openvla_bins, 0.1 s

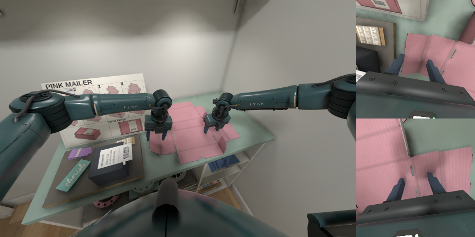R 179 62 640, -4 61 79, 97 -17 18, 60. L -105 90 559, -22 75 62, 95 2 32, 60. Base. Camera 495, 0 -74 -68

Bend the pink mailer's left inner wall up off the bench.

128 128 128 128 128 128 138 122 133 131 131 137 118 138 128 128 128
